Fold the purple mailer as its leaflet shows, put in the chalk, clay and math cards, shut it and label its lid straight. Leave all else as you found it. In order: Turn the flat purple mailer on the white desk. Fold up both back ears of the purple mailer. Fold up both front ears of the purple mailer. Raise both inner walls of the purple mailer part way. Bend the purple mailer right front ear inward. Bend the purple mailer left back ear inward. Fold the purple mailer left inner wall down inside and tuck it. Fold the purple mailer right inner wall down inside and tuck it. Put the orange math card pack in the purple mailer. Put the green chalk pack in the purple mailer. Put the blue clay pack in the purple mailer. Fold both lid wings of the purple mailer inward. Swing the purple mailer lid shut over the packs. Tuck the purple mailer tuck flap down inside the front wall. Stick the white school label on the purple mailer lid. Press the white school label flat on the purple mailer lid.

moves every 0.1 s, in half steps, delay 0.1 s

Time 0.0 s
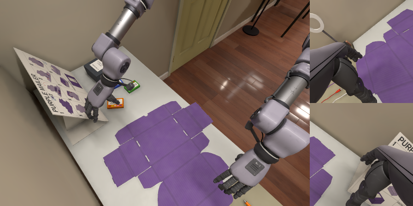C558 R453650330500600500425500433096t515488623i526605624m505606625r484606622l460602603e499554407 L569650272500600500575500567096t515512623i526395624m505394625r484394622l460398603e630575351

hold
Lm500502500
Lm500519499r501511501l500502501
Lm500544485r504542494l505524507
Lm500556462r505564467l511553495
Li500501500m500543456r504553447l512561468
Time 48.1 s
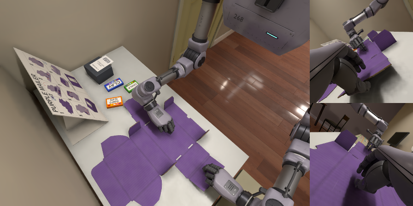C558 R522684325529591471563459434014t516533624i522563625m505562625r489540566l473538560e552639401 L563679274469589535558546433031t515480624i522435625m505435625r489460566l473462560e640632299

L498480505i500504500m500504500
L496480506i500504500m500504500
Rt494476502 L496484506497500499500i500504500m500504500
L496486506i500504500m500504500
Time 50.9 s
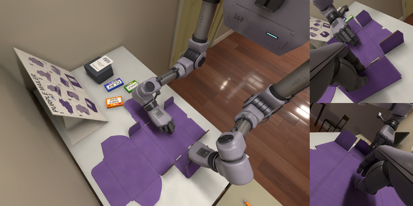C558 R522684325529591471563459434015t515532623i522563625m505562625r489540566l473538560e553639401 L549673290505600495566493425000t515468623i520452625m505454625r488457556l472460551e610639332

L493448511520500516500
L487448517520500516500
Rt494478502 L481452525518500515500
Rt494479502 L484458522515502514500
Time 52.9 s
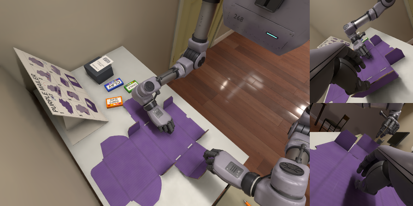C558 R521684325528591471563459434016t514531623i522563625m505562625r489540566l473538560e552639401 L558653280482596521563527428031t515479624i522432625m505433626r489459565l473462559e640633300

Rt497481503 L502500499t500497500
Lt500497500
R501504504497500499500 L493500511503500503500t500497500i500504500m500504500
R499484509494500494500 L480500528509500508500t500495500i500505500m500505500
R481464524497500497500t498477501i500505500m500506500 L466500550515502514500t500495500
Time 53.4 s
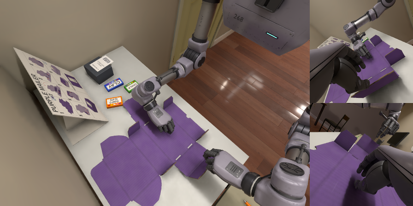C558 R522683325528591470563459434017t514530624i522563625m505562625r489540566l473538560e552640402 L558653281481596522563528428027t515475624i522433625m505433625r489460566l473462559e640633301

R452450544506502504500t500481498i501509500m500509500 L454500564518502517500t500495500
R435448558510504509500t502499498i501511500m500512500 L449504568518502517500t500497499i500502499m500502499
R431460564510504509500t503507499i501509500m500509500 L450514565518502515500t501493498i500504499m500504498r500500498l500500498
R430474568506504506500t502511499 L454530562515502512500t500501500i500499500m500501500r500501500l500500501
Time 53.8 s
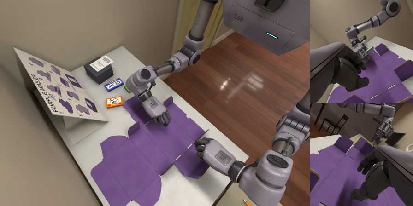C558 R513674333526592472563462432049t513507625i523571625m505570625r489540566l473538560e546640409 L548653294471590534558544432017t515470624i522437625m505438625r489460566l473462559e633637310

R430486573505502502500t501507500 L455546555509502508500t500498500i500501500m500501500l500499500
R426494576503500501500 L458558550t500495499i500502500m500502500r500500498l500500498
R426498576 L459568546501500502500t500501501i500499501m500498501r500500501l500500501
R426500576501500502500 L462572543497500499500l500501501
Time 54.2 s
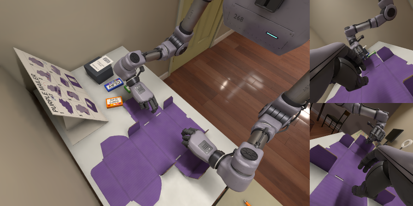C558 R497670349522594475563467430043t515517624i523576625m505576625r489540566l473538560e531638426 L538662307466585541554553435012t515467623i522439625m505440625r489460565l473462559e623640324

R427500578503500501500 L469572538492500494500i500498500r500500502
R432506572503500501500 L474566530489500491500m500499500
R443516557 L481552519488500489500
R465530535 L491542510488500489500
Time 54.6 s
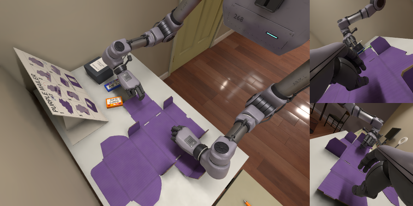C558 R482670366521595477563468429043t515518624i523576625m505576625r489540566l473538560e517630441 L531678315469587538556549433016t515469625i522438625m505438626r489460566l473463560e613640335

R492542509 L497534503491500492500
R505540496 L500526500
R504520494 L502514499497498499500
Lt498506501
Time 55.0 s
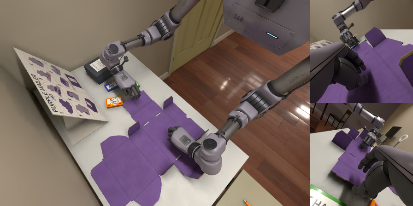C558 R478678370522595476563468429043t515518624i523576625m505576625r489540566l473538560e515629440 L530685316474591532558541430011t516464623i522438625m505438625r489460566l473463560e609639338

L500508506500500500500t498508502
R501500502 L499508504t498509502
Lt498510502
L499508504t497511503
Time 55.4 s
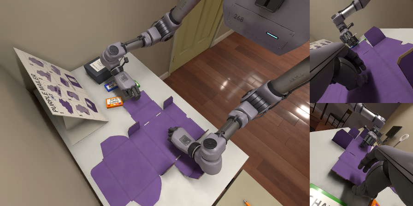C558 R478678369521595477563468429043t515518624i523576625m505576625r489540566l473538560e515629440 L530685316474592531558540429011t516464623i522438625m505438625r489460566l473463560e609639338

Lt497512503
R499500503 Lt497513503
Lt497513503
R499498503 Lt496514503
R499498503 Lt496515503
Lt496516503
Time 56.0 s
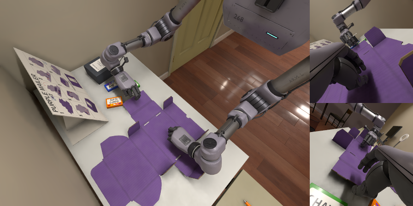C558 R478678370521595477563468429043t515518624i523576625m505576625r489540566l473538560e515629440 L530684316474592531558540429012t516465623i522438625m505438625r489460566l473463560e609639338

R501502502
R502510499 Lt496517502
R503518497 Lt495517502
R505520496 Lt495518502
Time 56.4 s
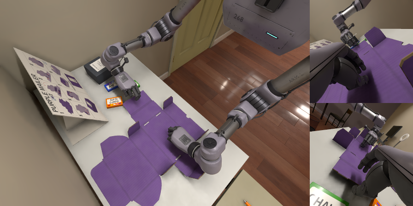C558 R478680370521595477563468429043t515518624i523576625m505576625r489540566l473538560e515629440 L529684316474591531558540430013t516466624i522438625m505438625r489460566l473463560e609639338

R505520496t500502500i500499500m500499500 Lt495518503
R510516492497500497500t500505500i500496500m500496500 Lt495519503
R514510485492500494500
R512506485490500491500t500505500i500496500m500496500 Lt495520502
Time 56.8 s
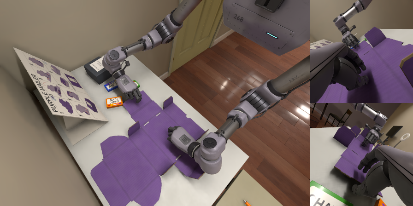C558 R480683368523594475563466430038t515520624i523574625m505574625r489540566l473538560e517631437 L529684316474591531558540430014t516466624i522438625m505438625r489460566l473463560e609639338

R509500490490500491500t500504500i500496500m500496500
R505492496491500492500t500501500i500496500m500496500 Lt494521502
R503484501491500492500t500499500i500496500m500496500
R501480502494500494500i500496500m500496500
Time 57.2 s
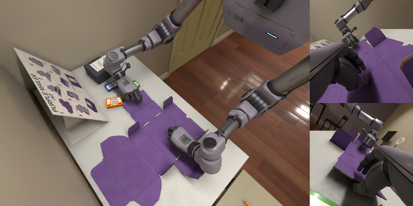C558 R481682366528590468560457433030t515524625i522569625m505569625r489540566l473538560e517631436 L529684316474591531558541430014t515467624i522438625m505438625r489460566l473463560e609639338

R500478500494500494500i500496500m500496500 Lt494522502
R501478497i500496500m500496500
R503480497i500496500m500496500
R505482496i500496500m500496500 Lt494522502
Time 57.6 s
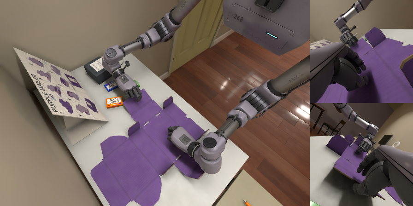C558 R482678366531588465559453434027t515522625i522564625m505564625r489540566l473538560e515630438 L529684317474591531558541430015t515467624i522438625m505438625r489460566l473463560e609639338

R504480494i500496500m500496500 Lt494523502
R504484494501500502500i500496500m500496500
R506486494503500501500i500495500m500496500
R505492496503500501500i500495500m500496500
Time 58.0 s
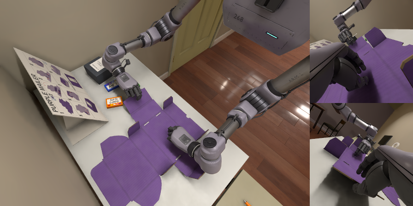C558 R483674365531589465559454434022t515522625i522559625m505559625r489540566l473538560e515629440 L529684317474591531558541430015t515468624i522438625m505438625r489460566l473463560e609639338

Ri500495500m500496500
Ri500495500m500496500
Ri500495500m500496500
R500500500m500496500
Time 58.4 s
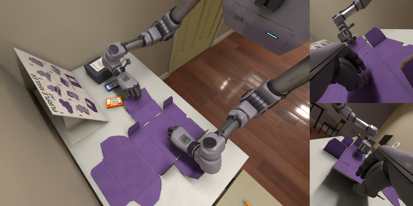C558 R483673364530589466559455434017t515522625i521554625m505554625r489540566l473538560e516629440 L529684317474591531558541430015t515468624i522438625m505438625r489460566l473463560e609639338

Rt501508499i500499499m500500499
Rt501514498i500497498m500498498r500500498l500500498
R501500497t502519496i500495497m500496497r500500497
Rt502516495i500495497m500495497l500500497
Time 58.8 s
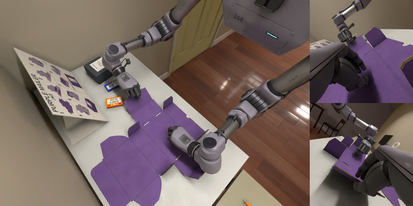C558 R483673364530589466559455434006t515529624i521550624m505552624r489540565l473538559e516629440 L529684317474591531558541430015t515468624i522438625m505438625r489460566l473463560e609639338

Rt501513496i499494498m500494498r500500497
Ri499493498r500500497l500500498
Rt501510497l500500498
Rt501512497i499492498m500495499r500500497l500500498
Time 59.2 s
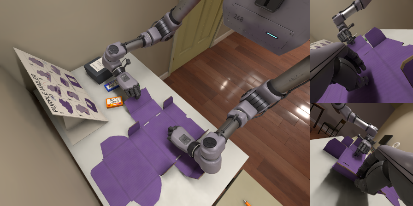C558 R483673364530589466559455434000t515534623i520548624m505548623r489540561l473538556e516630440 L529684317474591531558541430015t515468624i522438625m505438625r489460566l473463560e609639338

R503500497503500501500t501513496l500500498 Lt494523503
R508496491507500508500t501514496i499492497m500495498r500501497l500501498
R514492485513500514500t502516495i499492496m500494497l500501498
R521490480521500518500
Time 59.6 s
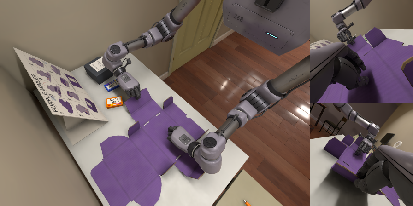C558 R484673363527591470561459432000t515533623i520546624m505547623r488541558l473538554e517630440 L529684317474591531558541430015t516468625i522438625m505438625r489460566l473463560e609639338

R525490475524500521500i499493497m500495498r500501498l500501498 Lt493523501
R530492469524500521500
R531498466524500521500
R532504464525500523500
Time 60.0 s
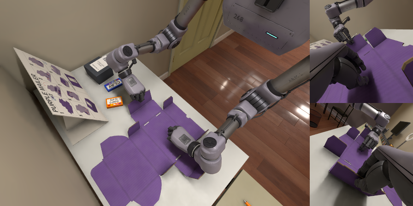C558 R488671358512598486566482427000t515534623i520547624m505547624r488542556l472539551e524635432 L529684317474591531558540430015t516468625i522438625m505438625r489460566l473463560e609639338

R535510461525500523500 Lt493523501
R538516457524502521500 Lt493523500
R536506462518500515500t501514496i499491496m500494496r500501500l500501499
R523478475499500498500
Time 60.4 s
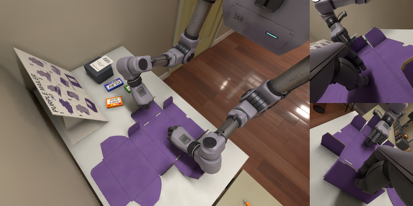C558 R495673351496600504566505425000t515534623i520548625m505547625r488542556l472539551e541640411 L529684317474591531558541430015t515468624i522438625m505438625r489460566l473463560e609639339

R512454485484500484500
R511446490481500481500
R517448482482500483500 Lt494520502
R523452475484498484500
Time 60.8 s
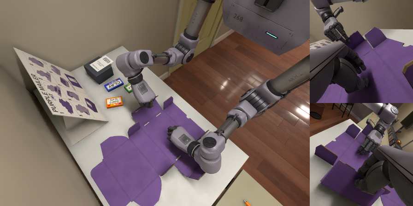C558 R497664348504600496566494425001t515533624i521549625m505547624r488543556l472540550e540640409 L529684317474591531558541430018t514471623i522438625m505438625r489460566l473463560e609639338

R511466490485498488500 Lt494518503
R476496529488500489500 Lt495518503
R453518554490500491500t501509497i499493497m500496497 Lt495518503
R460520545t500501500i500500501m500499500
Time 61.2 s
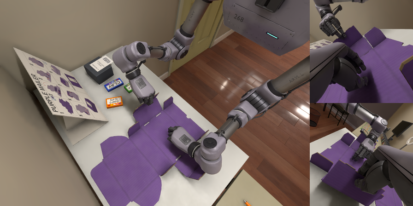C558 R496659350511599487566483426000t515534624i520547625m505548624r488543556l472540550e533639417 L529684316474591531558540430016t515468624i522438625m505438625r489460566l473463560e609639339

R481516524497500497500t500499500i500503501m500501500
R490512514t500498500i500503501
R488512515499500498500i500503501m500501500
R486512515497500499500t500499500i500504501m500502500
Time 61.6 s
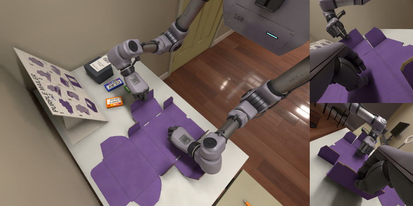C558 R491662355513598485565480427002t514531624i520548625m505549625r488543556l472540550e526636428 L529684316474591531558540430016t515468624i522438625m505438625r489460566l473463560e609639338

R488504515497500499500t500496500i501507501m500504500
R488480515496500495500t500493500i501511500m500511500r500498504l500498504 Lt495518502
R488460515494500494500t500490500i502518500m500515500r500499505l500499504
R488452515494500494500m500515501r500499505l500499505 Lt496518503
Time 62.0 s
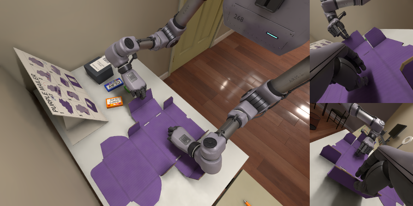C558 R488660358516597483565477428014t514526624i521555626m505555624r488542558l472539552e522634434 L529684316474591531558540430016t515468624i522438625m505438625r489460566l473463560e609639338

R491460511494500496500t501496501m500509501r500499506l500499505
R494478506497500497500t501500501
Rt500502500r500499504l500499503
Rt500503500
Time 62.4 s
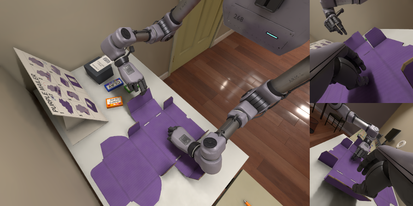C558 R487653360519596480564472428031t515521625i522568625m505567625r489540564l473538558e516630440 L529684316474592531558540430015t515468625i522438625m505438625r489460566l473463560e609639338

Rt500503500l500500501 Lt495519501
R511504502496500506500t500504500i500498500m500498500l500500501
R540512505487502517500t500503500
R566518509479502526500t500507499i500496499m500496499r500500499l500500499
R580518511476500529500t500502500i500499500m500499500r500500501l500499500
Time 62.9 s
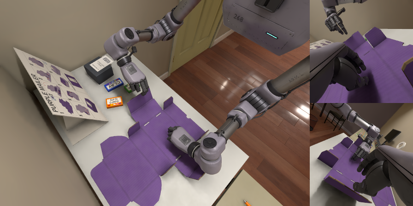C558 R490654360513596475565473429026t515525624i522566625m505566625r489540566l473538559e520630444 L529684316474592531558540430016t516468624i522438625m505438625r489460566l473463560e609639338

R577518510476500529500t500503500i500498500m500499500r500500501l500499500
R575518510474500530500t500499500i500501500m500502500r500500501l500500501
R575518510476502529500i500501500
R575520508476502529500m500501500 Lt496519502
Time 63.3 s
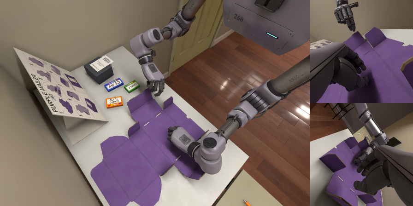C558 R506658361491590458571476434021t515529624i522564625m505564625r489540566l473537559e542632457 L529684316474591531558540430015t515468624i522438625m505438625r489460566l473463560e609639338

R575520508476500529500 Lt496518502
R573520509477500531500
R562518508481502525500
R534510505489500512500
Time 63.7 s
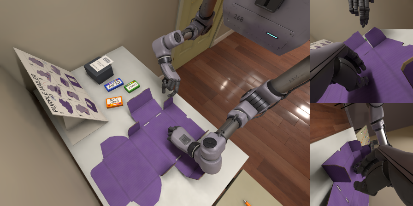C558 R522662363471577443575482437023t515528624i522566625m505566625r489540566l473538560e574630459 L529684316474591531558540430016t515468624i522438625m505438625r489460566l473463560e609639338

R507502502497500503500
hold
R500500500
R498508501t500502500i500498500m500497500
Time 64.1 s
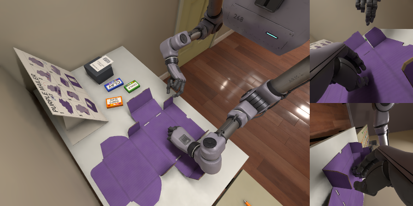C558 R526663363466572440576483437023t515528624i522566625m505566625r489540566l473538560e583627458 L529684316474591531558540430016t515468624i522438625m505438625r489460566l473463560e609639338

R497530499i500499500m500499500
R497548497t501509498i500496499m500496499r500500498l500500499
R497554497t500501500i500499500m500499500r500500499l500500499
R497546499t500501500i500499500m500499500 Lt496517503
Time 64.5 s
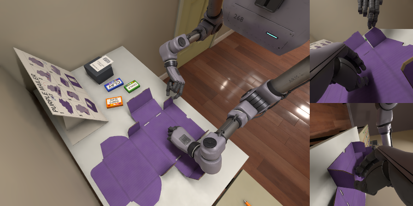C558 R525669363466572440576483437018t515531624i522564625m505564625r489540566l473538560e582628457 L529684316474591531558540430016t515468624i522438625m505438625r489460566l473463560e609639338

R498524501t500506498i500496499m500496498r500500499l500500499
Rt500499501i500499500m500500501r500500501l500500501
Rt500502500i500499500m500498500l500500501 Lt496518502
Rt500495502i500503501m500502501
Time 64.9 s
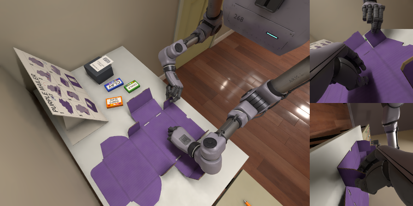C558 R525675362466572440576483437010t515535623i522561624m505560624r489540565l473538559e581629456 L529684316474592531558540430015t515468624i522438625m505438625r489460566l473463560e609639338

Rt500500501i500498501m500497500
Rt500503500i500497500m500496500
Rt500505500i500495500
Rt500505500i499494500m500495500
Rt500504500m500495500
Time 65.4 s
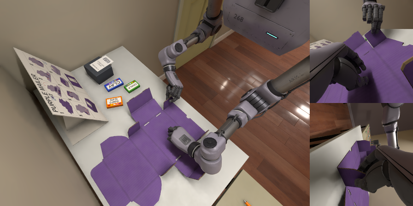C558 R525675362466572440576483437008t515535624i522559625m505558625r489540566l473538560e581629456 L529684316474592531558540430015t515468624i522438625m505438625r489460566l473463560e609639338

Rt500504500i499495500 Lt496519502
Rt500504500i499494500m500495500
Rt500503499i500497499m500498499
Rt501514494i499492496m500494496r500500498l500500498
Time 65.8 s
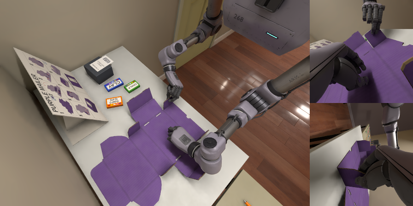C558 R525675362466572440576483437001t515538625i521554626m505553626r489540566l473538560e581629456 L529684316474592531558540430015t515468624i522438625m505438625r489460566l473463560e609639338

Rt503525488i499487493m500490493r500500497
Rt504529485i499487492m500489493l500500497
R499498498505500496500t504528487i499485493m500488494r500500497
R491490492514500485500r500500497l500500498
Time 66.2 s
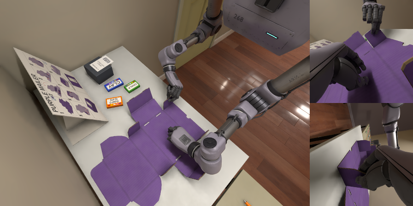C558 R525675362466572440576483437000t515541623i521553625m505552624r489540564l473538558e581629456 L529684316474592531558540430015t516468624i522438625m505438625r489460566l473463560e609639338

R485484488519502476500t504526488l500500498 Lt496519501
R482486485523504473500m500487493r500500497l500500498
R482486483524504473500
R479488482524504473500r500501497l500501498 Lt496518502
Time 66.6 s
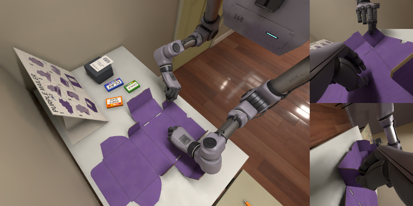C558 R523673361477584450572480434000t515541623i521553625m505553625r489540560l473538555e576634449 L529684316474591531558540430016t515469623i522438625m505438625r489460566l473463560e609639338

R478490480523504473500
R476492481524504471500
R476494479524504471500r500501498l500501498 Lt497517503
R476498479523504473500
